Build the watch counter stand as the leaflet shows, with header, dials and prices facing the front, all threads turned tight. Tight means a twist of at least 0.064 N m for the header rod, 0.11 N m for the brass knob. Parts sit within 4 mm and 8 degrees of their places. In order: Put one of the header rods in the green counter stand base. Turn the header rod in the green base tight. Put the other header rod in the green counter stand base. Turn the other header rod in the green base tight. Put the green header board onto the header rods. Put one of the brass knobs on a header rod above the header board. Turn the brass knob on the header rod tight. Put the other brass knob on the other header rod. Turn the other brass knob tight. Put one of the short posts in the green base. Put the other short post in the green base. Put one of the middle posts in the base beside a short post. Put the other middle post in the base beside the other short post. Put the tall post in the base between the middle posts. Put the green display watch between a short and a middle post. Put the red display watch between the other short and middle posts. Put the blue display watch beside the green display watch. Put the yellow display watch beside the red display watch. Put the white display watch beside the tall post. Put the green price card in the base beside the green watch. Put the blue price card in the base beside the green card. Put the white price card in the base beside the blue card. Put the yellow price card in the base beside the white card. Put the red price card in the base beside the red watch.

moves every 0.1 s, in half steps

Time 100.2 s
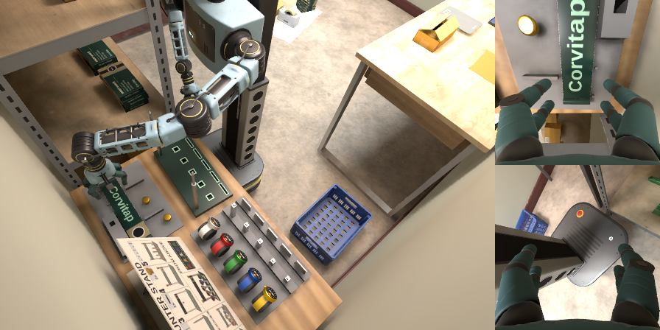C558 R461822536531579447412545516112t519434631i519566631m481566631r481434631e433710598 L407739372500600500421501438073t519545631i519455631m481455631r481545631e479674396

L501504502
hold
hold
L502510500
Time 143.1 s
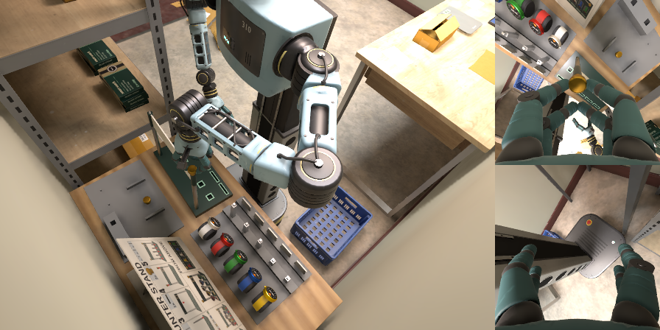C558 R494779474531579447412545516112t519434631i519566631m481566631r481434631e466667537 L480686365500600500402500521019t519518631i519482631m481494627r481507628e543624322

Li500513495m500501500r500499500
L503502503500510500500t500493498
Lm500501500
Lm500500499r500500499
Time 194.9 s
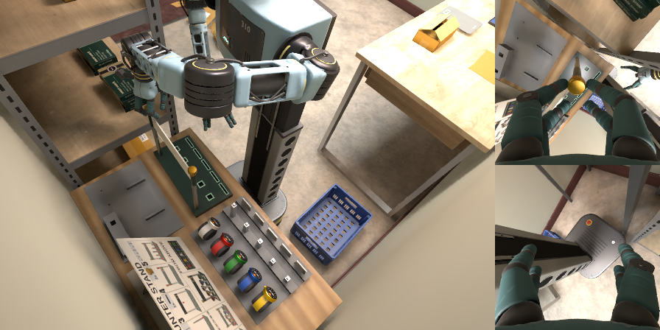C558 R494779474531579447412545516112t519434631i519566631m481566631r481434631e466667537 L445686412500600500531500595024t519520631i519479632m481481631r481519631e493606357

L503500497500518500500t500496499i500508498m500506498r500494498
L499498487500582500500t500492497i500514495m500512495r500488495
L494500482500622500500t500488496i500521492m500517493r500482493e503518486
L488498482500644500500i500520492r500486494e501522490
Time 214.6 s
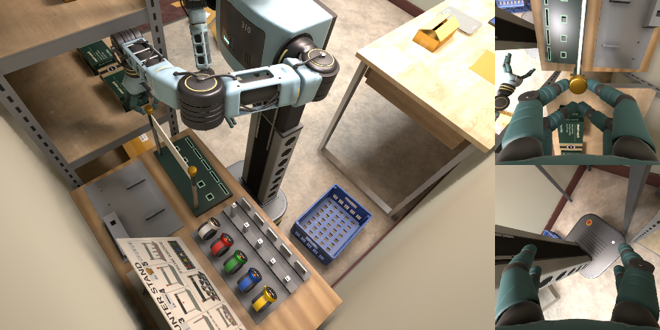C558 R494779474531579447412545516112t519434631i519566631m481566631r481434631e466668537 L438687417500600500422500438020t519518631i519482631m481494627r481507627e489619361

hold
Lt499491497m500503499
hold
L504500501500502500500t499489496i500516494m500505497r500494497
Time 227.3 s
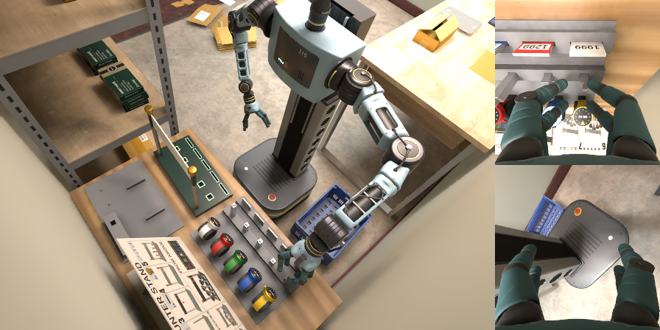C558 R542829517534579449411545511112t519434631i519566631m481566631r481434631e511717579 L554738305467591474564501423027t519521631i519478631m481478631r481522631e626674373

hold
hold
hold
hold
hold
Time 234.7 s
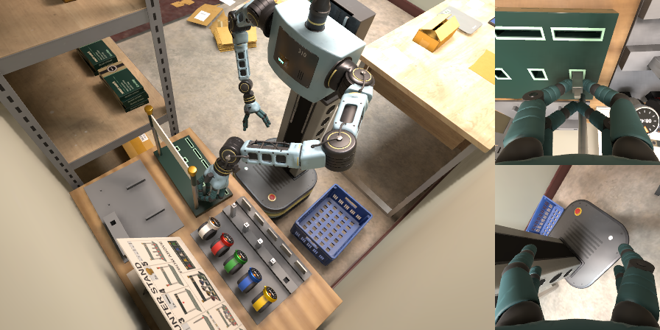C558 R542829518534579449411545511112t519434631i519566631m481566631r481434631e511718579 L487744369464590475559501419008t519512630i519488631m481494628r481505628e580672373

L502508500t500502500i500498500m500498500r500502500
Lt500504500i500496500m500496500r500504500
L502492500t499508500i500493500m500491501r500509501
L502472500i500493500m500490502r500510502
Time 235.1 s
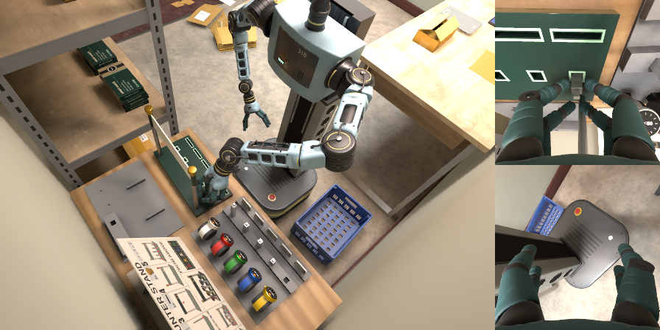C558 R542829518534579449411545511112t519434631i519566631m481566631r481434631e511718579 L487745369464590475559501419018t519517631i519483631m481490628r481510628e580673373

L502434500i500496500m500491502r500509502e509468498
L504392499m500494502r500507502e515450498
L515368489i500499500m500495501r500505501e526440496
L533368475
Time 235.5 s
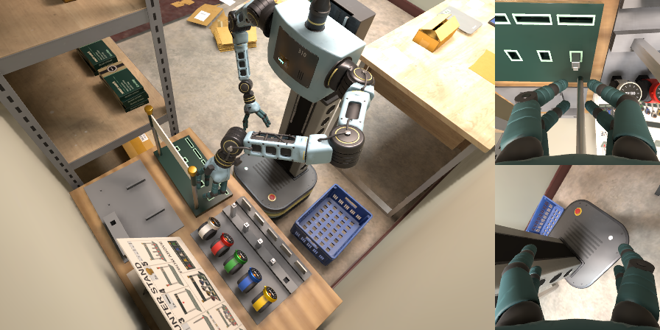C558 R542829518534579449411545511112t519434631i519566631m481566631r481434631e511718579 L488731369464590475559501419026t518521631i519479631m481481631r481520631e582667373

L559392453500498498500
L590426428
L614456407500496498500
L631480391
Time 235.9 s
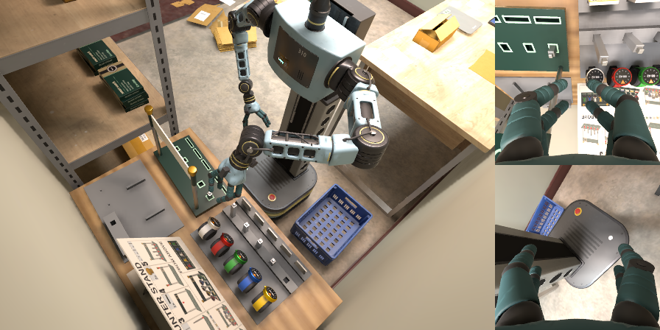C558 R542829518534579449411545511112t519434631i519566631m481566631r481434631e511718579 L502716357465590474560501420027t518521631i519478631m481479631r481521631e595662370

L641496385500496498500e625516497
L642510385500496498500e616518505
L642524385500494498500
L640536389500494498500
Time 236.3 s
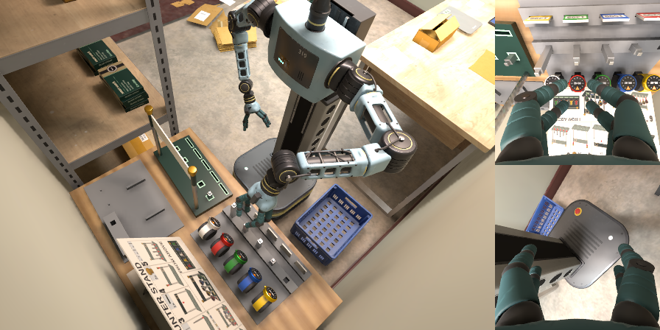C558 R542829517534579449411545511112t519434631i519566631m481566631r481434631e511718579 L524718338465590474562501421027t518521631i519478631m481479631r481521631e615665370

L631546391
L619554396499496498500
L593564408499496498500
L562574425
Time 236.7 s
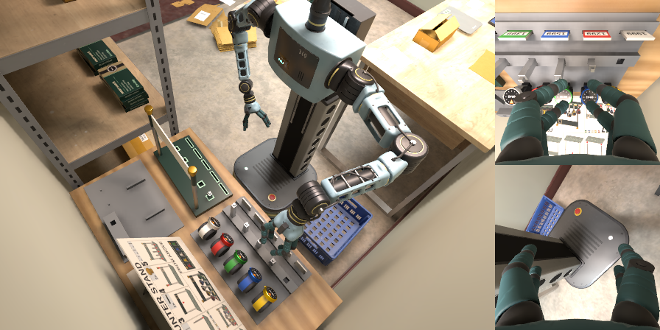C558 R542829517534579449411545511112t519434631i519566631m481566631r481434631e510718579 L542727322467591474563501423027t518521631i519478631m481479631r481521631e626670373

L530574446
L507562465
L494542482
L493522494
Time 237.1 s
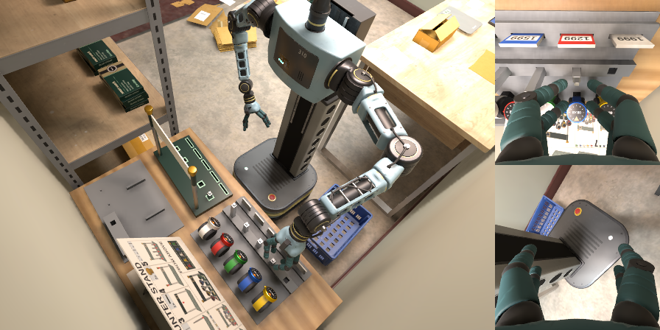C558 R542829517534579449411545511112t519434631i519566631m481566631r481434631e510718579 L543736315467591474564500423027t518521631i519478631m481479631r481521631e624673372

hold
hold
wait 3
L500498502
L499498504e496494499
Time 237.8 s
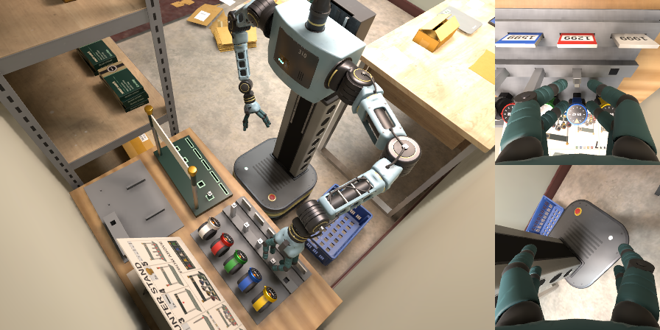C558 R542829517534579449411545511112t519434631i519566631m481566631r481434631e510718579 L543738315467591473564500423027t518521631i519478631m481479631r481521631e623673372

Le496492499
hold
hold
hold
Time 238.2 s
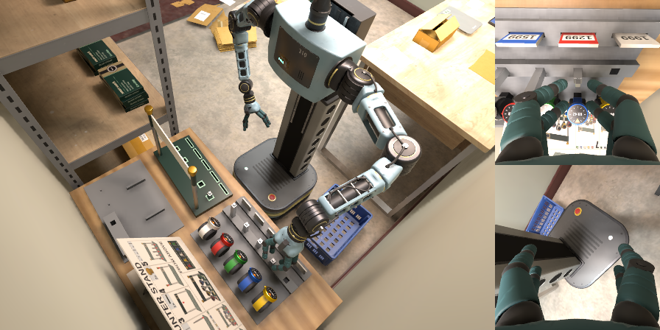C558 R542829518534579449411545511112t519434631i519566631m481566631r481434631e511718578 L543738315467591473564500423027t518521631i519478631m481479631r481521631e623672372

hold
L500504500
L497510497
L493522494t500495499i500508498m500508498r500493498
L489530493t500498500i500503500m500502500r500498500
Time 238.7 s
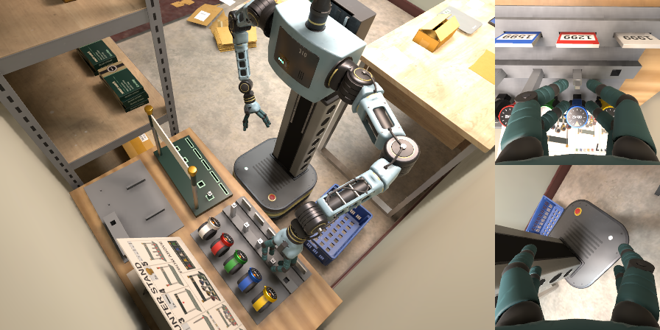C558 R542829518534579449411545511112t519434631i519566631m481566631r481434631e511718578 L542740315467591473564500423021t518519630i519481630m481482630r481518630e622672371

L489530493t500494498i500510497m500510497r500490497
L493526494t500497501i500502501m500502501r500498501
L495516497i500502501m500502501r500498501
Lt500498501i500501502m500501502r500499502
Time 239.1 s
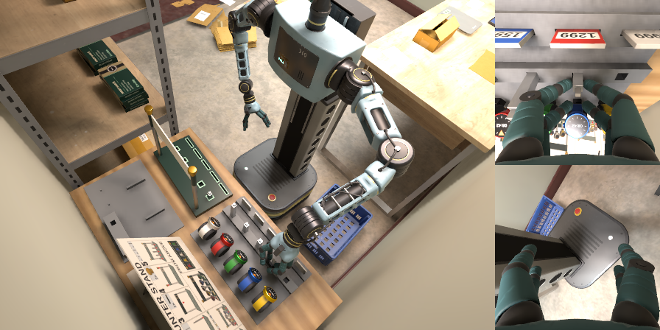C558 R542829518534579449411545511112t519434631i519566631m481566631r481434631e511717578 L540744313467591473564500423014t518516631i519485631m481485630r481515630e619673371

Lt500496500i500503501m500503501r500497501
Lt500495500i500504500m500504500r500496500
Lt500495498i500508497m500507497r500493497
Lt500488494i500521490m500519491r500482491
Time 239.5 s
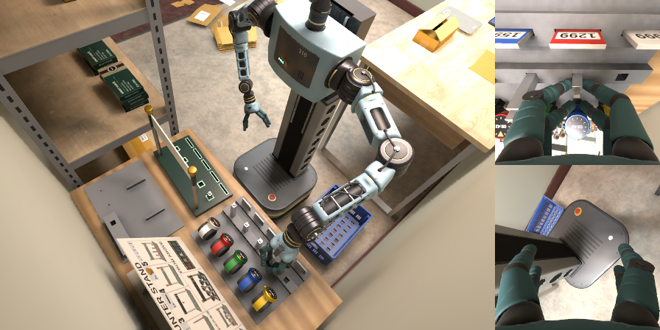C558 R542829518534579449411545511112t519434631i519566631m481566631r481434631e511717578 L540744313467591473564500423010t518513631i519487631m481491630r481509629e619674371

Lt500482490i500529483m500525485r500475485
Lt500484491i500527484m500519488r500481488
L501488502t500483492i500528484m500519488r500480489
L501472502t500482491i500529483m500521487r500479487
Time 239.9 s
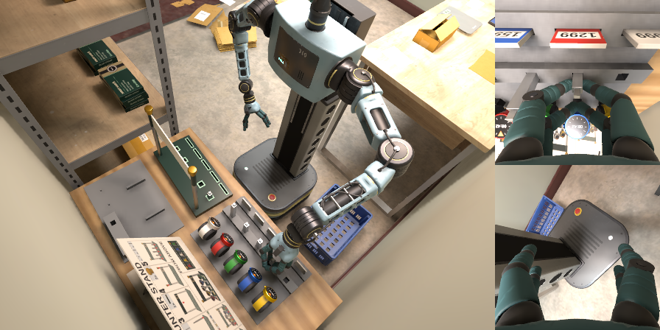C558 R542829518534579449411545511112t519434631i519566631m481566631r481434631e511718579 L540744313467591473564500423008t518512630i519488631m481495628r481505628e619674371

L500440502t500480490i500532481m500523485r500477485
L500400502i500532480r500476485
L496374509
L488370524r500477485
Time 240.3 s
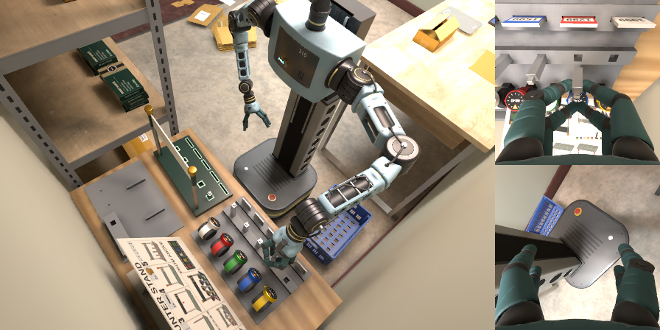C558 R542829517534579449411545511112t519434631i519566631m481566631r481434631e511718578 L540729314467591473564500423008t518512630i519488630m481495628r481505628e621671371

L471394548
L452428576e494476500
L434464605e486478499
L421494626500502500500
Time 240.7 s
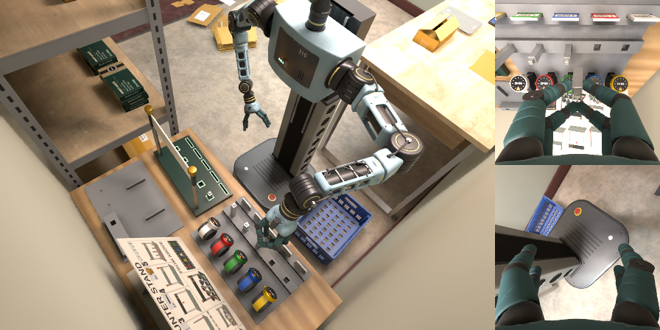C558 R542829517534579449411545511112t519434631i519566631m481566631r481434631e511718579 L534718323467591473564500423008t518512630i519488630m481495628r481505628e621667371

L415512639
L411522647
L411526649502504500500
L409526648e420488492
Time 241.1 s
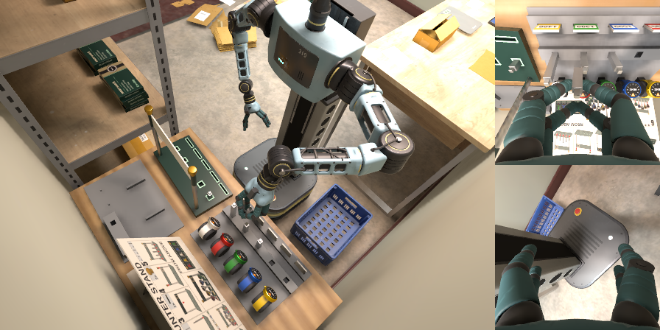C558 R542829518534579449411545511112t519434631i519566631m481566631r481434631e511718579 L518721348467591473563499422008t518512630i519488630m481495628r481505628e614666370

L407526648502504500500e404484496
L404526645
L397526639
L390526631502504500500
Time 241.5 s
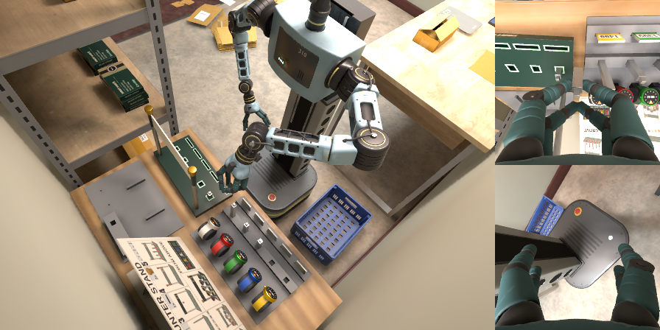C558 R542829518534579449411545511112t519434631i519566631m481566631r481434631e511718579 L502726371467591473562499422008t518512630i519488630m481495628r481505628e597664370

L382526625e357502534
L377526619e354508548
L374526617500504502500e354512562
L374526617e359520576
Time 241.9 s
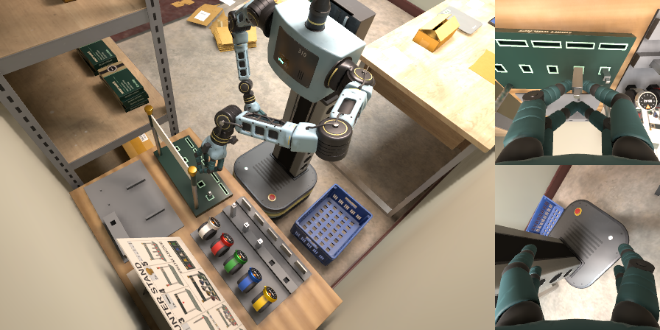C558 R542829518534579449411545511112t519434631i519566631m481566631r481434631e511717579 L485730388468591474561499421008t518512630i519488630m481495628r481505628e574665377

L372524616e366526590
L372524616500504502500e372530606
L379524610e384532615
L391526598
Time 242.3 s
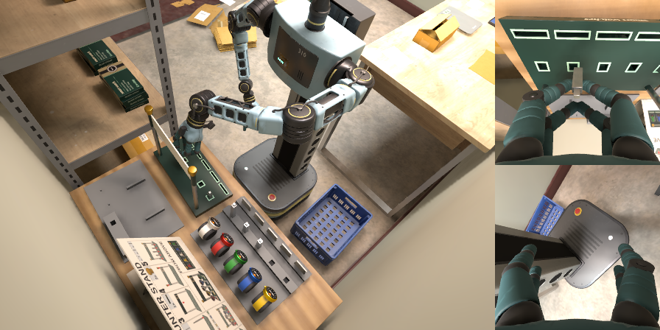C558 R542829518534579449411545511112t519434631i519566631m481566631r481434631e511718579 L462735408468591475560499420008t518512630i519488630m481495628r481505628e552669393

L412524579
L438524557
L463520534
L482516514
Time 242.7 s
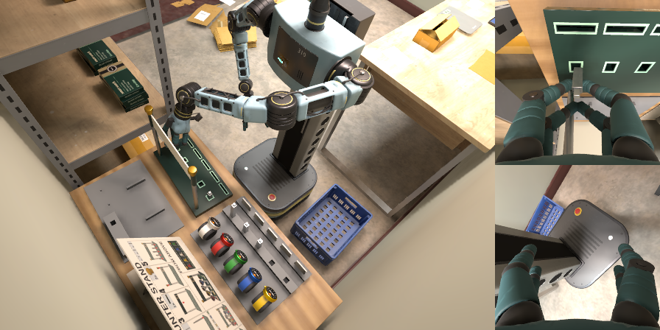C558 R542829518534579449411545511112t519434631i519566631m481566631r481434631e511718579 L452738418467591475559499420008t518512630i519488630m481495628r481505628e542674408

L493510502501502502500
hold
L502500499t500481491
hold
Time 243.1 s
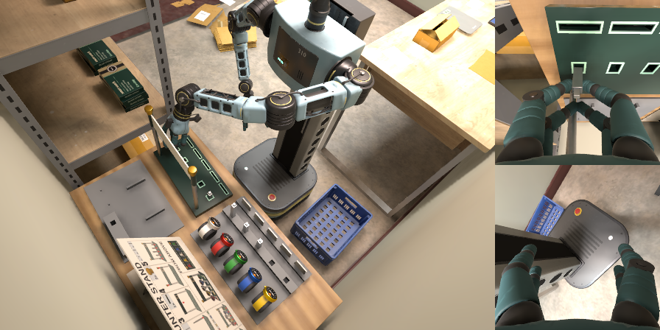C558 R542829518534579449411545511112t519434631i519566631m481566631r481434631e511718579 L451740418466591475559500419008t518512630i519488630m481495628r481505628e542675409

hold
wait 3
L505498497
hold
hold
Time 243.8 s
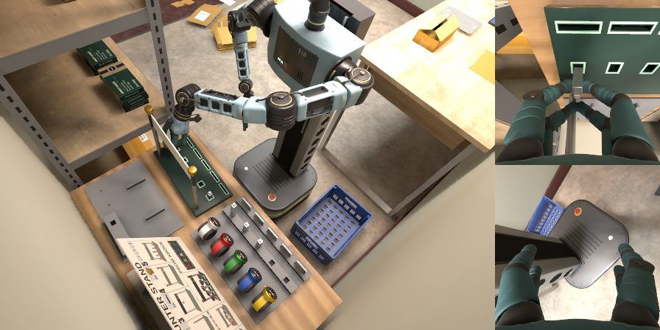C558 R542829518534579449411545511112t519434631i519566631m481566631r481434631e511718579 L451740418466591475559500419008t518512630i519488630m481495628r481505628e542675408

L504498499
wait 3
L504500499
L504504499502498500500
L504508499504498499500
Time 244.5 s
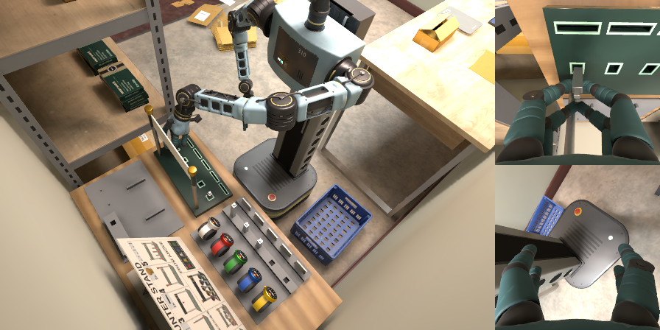C558 R542829518534579449411545511112t519434631i519566631m481566631r481434631e511718579 L452740418466591476559500419008t518512630i519488630m481495628r481505628e542675408

L502510499
L502512499
L502512500
L504512501
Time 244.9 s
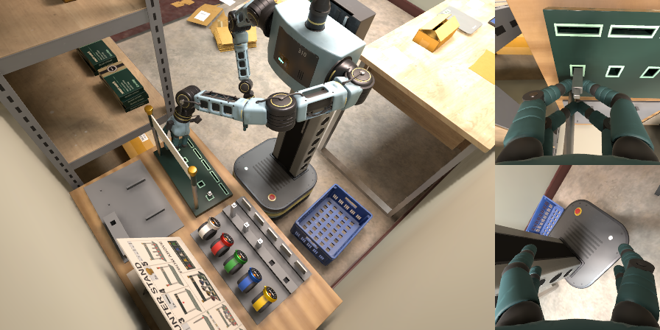C558 R542829518534579449411545511112t519434631i519566631m481566631r481434631e511718579 L452741418467591477560501420007t518512630i519488630m481495628r481505628e542676408

hold
hold
L502506499
L502500499
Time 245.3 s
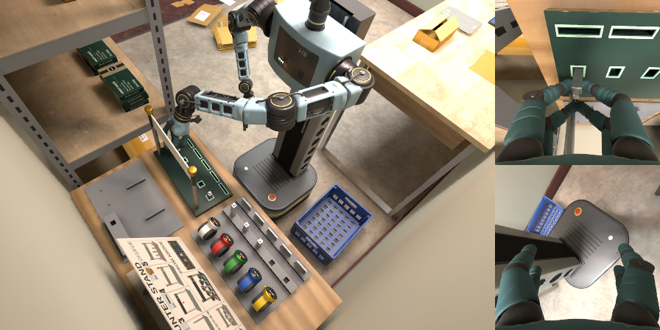C558 R542829518534579449411545511112t519434631i519566631m481566631r481434631e511718578 L452741418467592477560501420007t518511630i519488630m481495628r481505628e542677408

L503494497
L503490497
L502488499i500533479
hold
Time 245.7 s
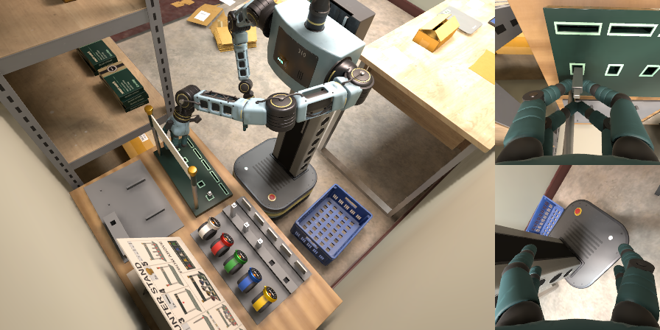C558 R542829518534579449411545511112t519434631i519566631m481566631r481434631e511718579 L452740417467592477560501420007t518512630i519488630m481495628r481505628e542676408

hold
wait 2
L502500499
L504502499501502502500
L504508499
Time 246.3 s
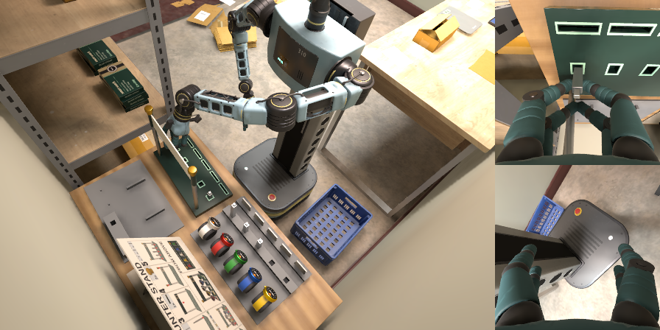C558 R542829518534579449411545511112t519434631i519566631m481566631r481434631e511718579 L452740418466591477559502419007t518512630i519488630m481495628r481505628e542676408

L504512499
L504514499
L504512501
L502512499
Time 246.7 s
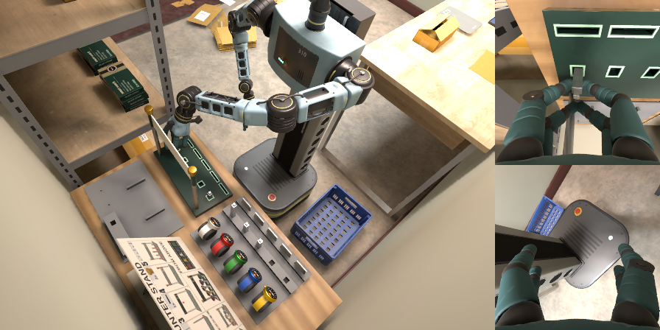C558 R542829518534579449411545511112t519434631i519566631m481566631r481434631e511718579 L452741418466591478559502419007t518512630i519488630m481495628r481505628e543677407

hold
L502510499
hold
hold
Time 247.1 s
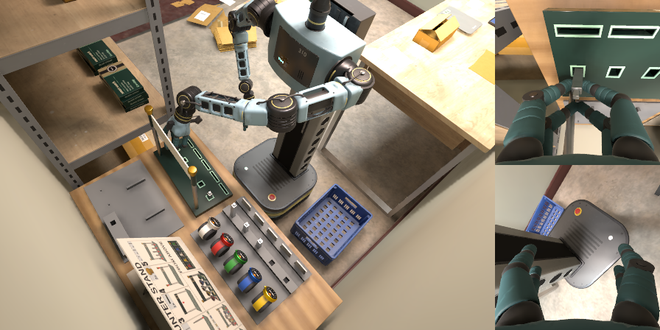C558 R542829518534579449411545511112t519434631i519566631m481566631r481434631e511718578 L452741418466591478559502419007t518511629i519488630m481495628r481505628e542677407

L502506499
L502500499
L502494499
L502490499
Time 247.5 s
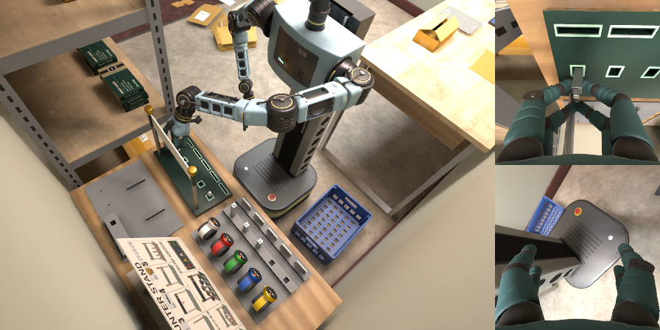C558 R542829518534579449411545511112t519434631i519566631m481566631r481434631e511718579 L452741418466591478559502419007t518512630i519488630m481495628r481505628e542677407

L502488499
hold
hold
hold
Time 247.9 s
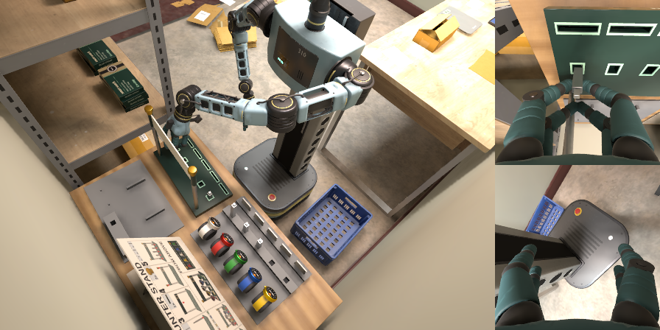C558 R542829518534579449411545511112t519434631i519566631m481566631r481434631e511718579 L452740418466591478559502419008t518512630i519488630m481495628r481505628e543676407

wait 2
L502500499
L502504499501500502500t500482492
L502506499
L502510499
L504512499i499531480m500522486r500478486e500498502
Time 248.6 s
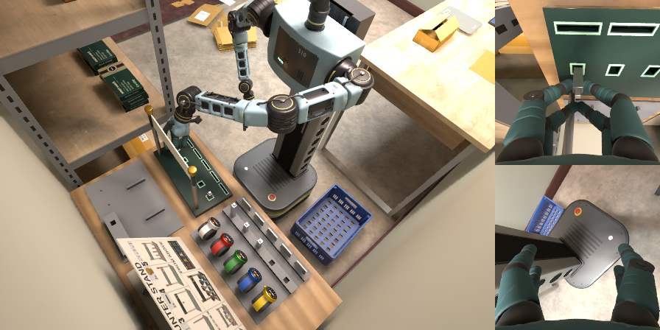C558 R542829518534579449411545511112t519434631i519566631m481566631r481434631e511718579 L452741417465591478559503419008t518512630i519489630m481495628r481505628e543676406

L504512499e497502503
L504512499e497504503
L502512499e497508503
Lt501482492i499530481m500521487r500479487e497508503
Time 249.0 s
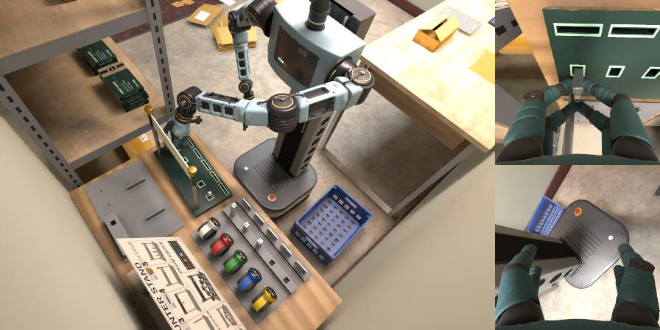C558 R542829518534579449411545511112t519434631i519566631m481566631r481434631e511718579 L452741418465591478559503419007t518512630i519489630m481495628r481505628e543676407

hold
hold
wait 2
L502506499
L502502499
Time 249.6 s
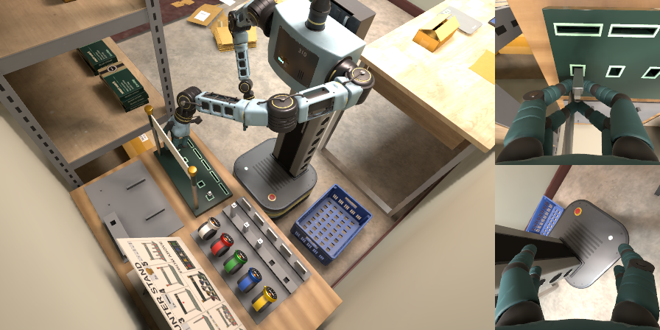C558 R542829518534579449411545511112t519434631i519566631m481566631r481434631e511718578 L452741418465591478559503419007t518512630i519489630m481495628r481505628e543676407

L502496499
L502490499
hold
hold
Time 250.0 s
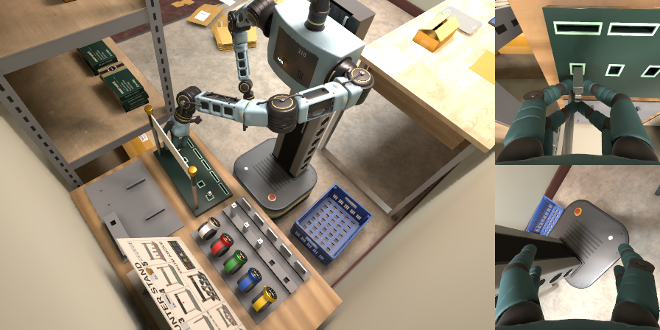C558 R542829518534579449411545511112t519434631i519566631m481566631r481434631e511718579 L452741417465591479559503419008t519513630i519489630m481495628r481505628e543676406

hold
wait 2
Li499529482
L504498501498500500500i499529482r500480488
L503500503496500499500i499529482
